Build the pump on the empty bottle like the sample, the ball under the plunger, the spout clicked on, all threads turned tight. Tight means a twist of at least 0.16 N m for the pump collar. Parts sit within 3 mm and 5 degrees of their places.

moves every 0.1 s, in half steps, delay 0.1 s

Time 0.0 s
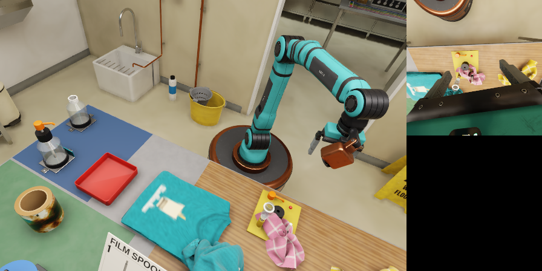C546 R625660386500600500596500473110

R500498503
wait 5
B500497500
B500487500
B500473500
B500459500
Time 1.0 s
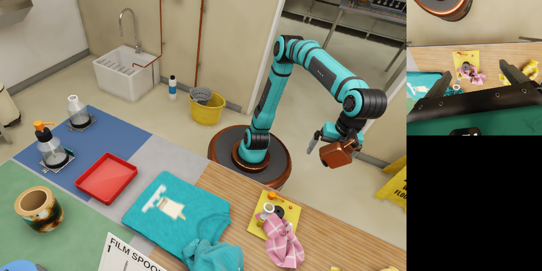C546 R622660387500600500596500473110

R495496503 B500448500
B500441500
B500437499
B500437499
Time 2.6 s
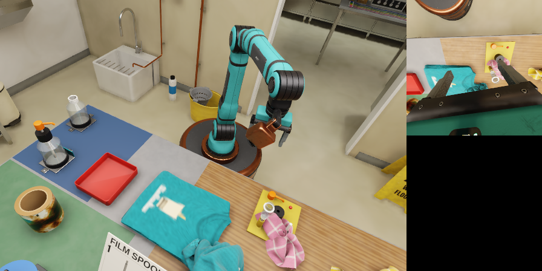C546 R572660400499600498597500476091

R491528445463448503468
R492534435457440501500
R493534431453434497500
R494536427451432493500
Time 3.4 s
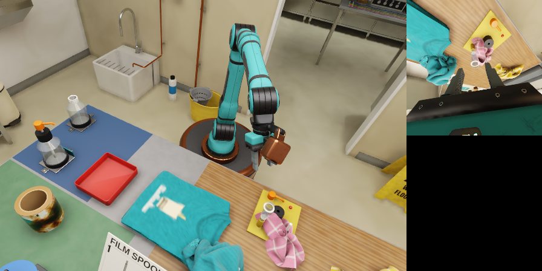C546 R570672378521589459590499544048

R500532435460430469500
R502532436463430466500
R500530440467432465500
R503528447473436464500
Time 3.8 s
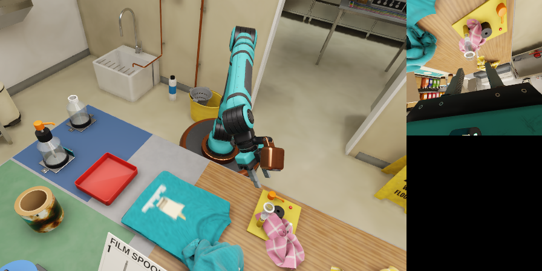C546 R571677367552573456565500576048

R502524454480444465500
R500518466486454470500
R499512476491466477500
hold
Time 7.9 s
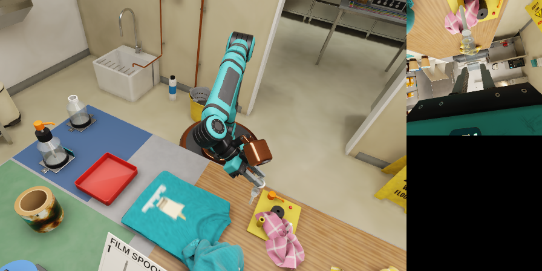C546 R564667365577552464543500590027

R380480569499538502500
R378482567500542500500
R377484566502546501500
R375488568502546501500
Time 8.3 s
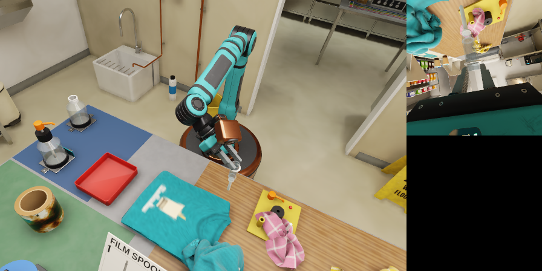C546 R543663376568552448561500579027

R374488569500548503500
R373488571500548503500
R371488572502548501500
R370488571502546501500
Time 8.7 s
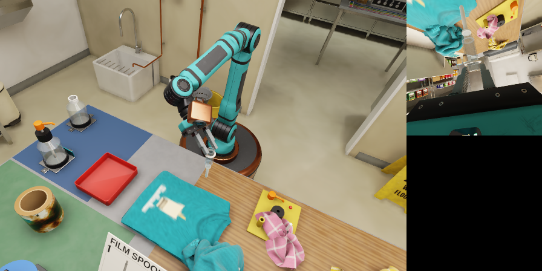C546 R522661387552552432580500560027

R370488571502546501500
R370490571500546503500
R370490574499548502500
R370488574500548503500
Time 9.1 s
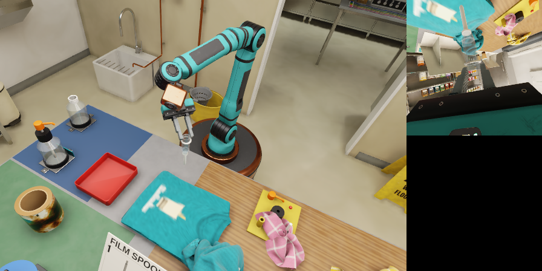C546 R500660399532553421593499538027

R370488574502548501500
R370488574502548501500
R369488575502548501500
R368488577502548501500
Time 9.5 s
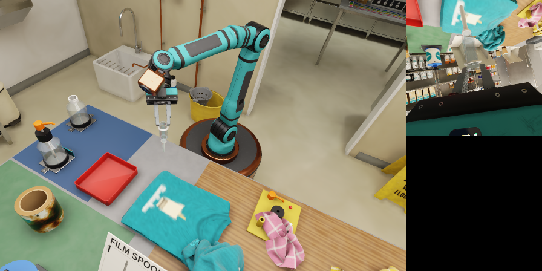C546 R479658411510553416599499512027

R368488577502548501500
R369488578500548503500
R369486578500546503500
R371486579499546502500
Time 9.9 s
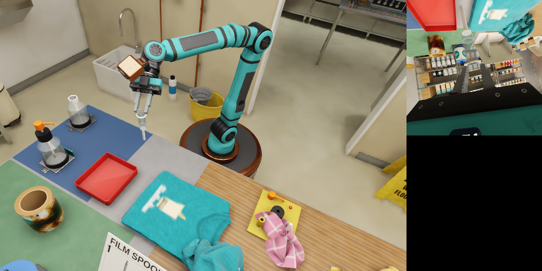C546 R457656424488553416599499485027

R369484578500544500500
R371486579500544500500
R371484579502542501500
R372484581502542501500
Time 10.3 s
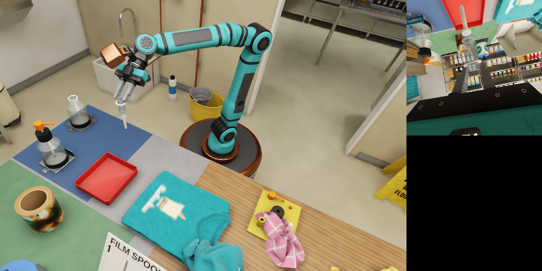C546 R435654436467553421592499461027

R372484581502542501500
R374482582502542501500
R372482583502540501500
R374482582502540501500
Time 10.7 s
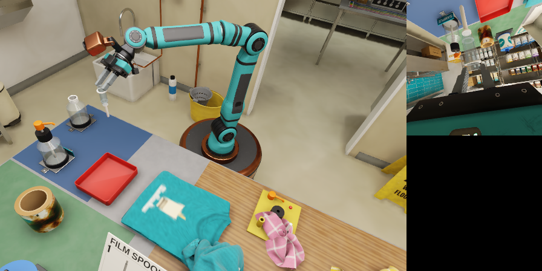C546 R414651450450553432580499440027

R374482582500538503500
R374482582500538503500
R375480580500538503500
R377480582502536501500
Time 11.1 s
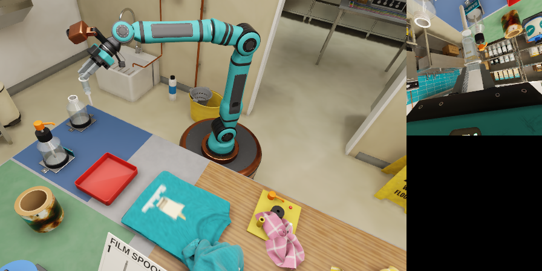C546 R392649463436553444566499425027

R382484578502534501500
R394496570500530500500
R414510559499526502500
R444526539502518501500
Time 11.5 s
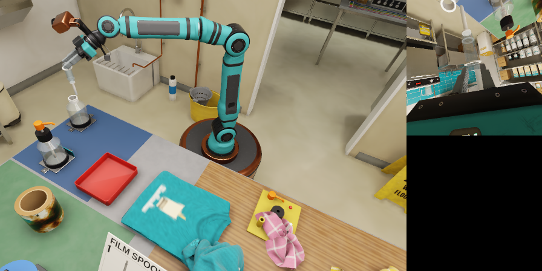C546 R372646476427553457550499413027

R469534521
R489526509502504501500
R499514504
hold
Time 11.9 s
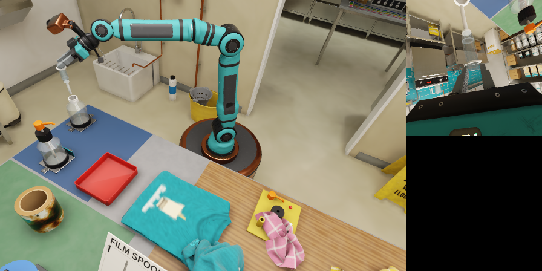C546 R365651481424553464543500410027

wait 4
R504496501
hold
hold
R507512498
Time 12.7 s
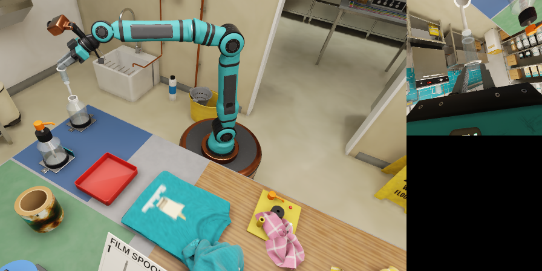C546 R365652481424553464543500410027

R512532495498498499500
R512554495
R507568498
R504574501
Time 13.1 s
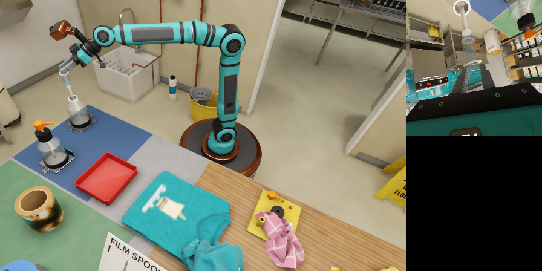C546 R366658480424553463543499410027

R502574501
R504566501
R504558501
R503552503
